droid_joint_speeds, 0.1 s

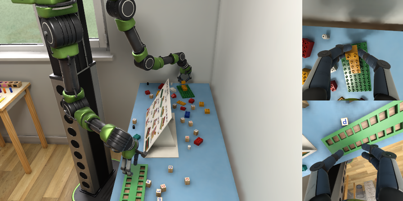R joints 23 -12 110 39 -111 77, 358 -266 857, 0 0 -100, 0 -100 0, 43, tips 0 -31 145, 12 30 147, -12 30 147. L joints 69 17 67 21 -52 115, 277 746 800, -20 24 -95, 94 32 -12, 18, tips 0 20 145, 12 -10 144, -12 -22 147. Torso joints 702. Base. Camera 783 -926 1693, -37 77 -53, 91 41 -3

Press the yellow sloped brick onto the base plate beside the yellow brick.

[0.00, 0.00, 0.00, 0.00, 0.00, 0.00, 0.65, 0.000, 0.000, 0.000, 0.000, 0.000, 0.000, 0.000, 0.000, 0.000, 0.04, 0.06, -0.19, 0.11, 0.07, -0.20, 0.97, 0.000, 0.000, 0.000, 0.000, 0.000, 0.000, 0.000, 0.000, 0.000, 0.000, 0.000, 0.000, 0.00]
